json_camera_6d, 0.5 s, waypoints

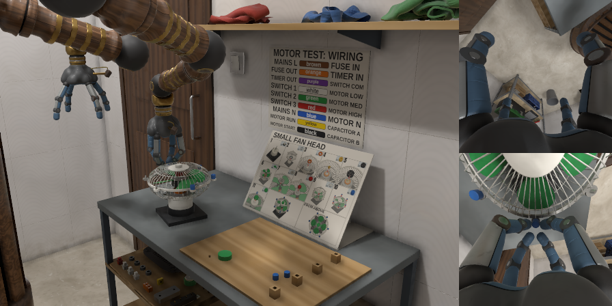R -232 35 1568, 1 96 28, -95 -8 31, 22, tips 0 -24 178, 25 1 178, 0 17 175, -17 0 176. L -570 -162 1663, 1 96 28, 77 17 -62, 195, tips 0 110 179, 110 0 179, 0 -110 179, -110 0 179. Base. Camera 634, -1 -96 -28
{"right": {"position": [-0.232, 0.035, 1.568], "rotation": [-0.325, 0.271, -0.906, -0.946, -0.083, 0.314], "gripper": 0.022, "thumb": [0.000, -0.024, 0.178], "index": [0.025, 0.001, 0.178], "middle": [0.000, 0.017, 0.175], "ring": [-0.017, 0.000, 0.176]}, "left": {"position": [-0.570, -0.162, 1.663], "rotation": [0.641, -0.223, 0.734, 0.768, 0.172, -0.617], "gripper": 0.195, "thumb": [0.000, 0.110, 0.179], "index": [0.110, 0.000, 0.179], "middle": [0.000, -0.110, 0.179], "ring": [-0.110, 0.000, 0.179]}, "base": [0.000, 0.000, 0.000]}

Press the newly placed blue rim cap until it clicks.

{"right": {"position": [-0.247, 0.021, 1.559], "rotation": [-0.325, 0.273, -0.906, -0.946, -0.084, 0.314], "gripper": 0.041, "thumb": [0.000, -0.031, 0.179], "index": [0.031, 0.001, 0.179], "middle": [0.000, 0.030, 0.179], "ring": [-0.029, 0.000, 0.178]}, "left": {"position": [-0.570, -0.163, 1.662], "rotation": [0.641, -0.224, 0.734, 0.768, 0.173, -0.617], "gripper": 0.195, "thumb": [0.000, 0.110, 0.179], "index": [0.110, 0.000, 0.179], "middle": [0.000, -0.110, 0.179], "ring": [-0.110, 0.000, 0.179]}, "base": [0.000, 0.000, 0.000]}
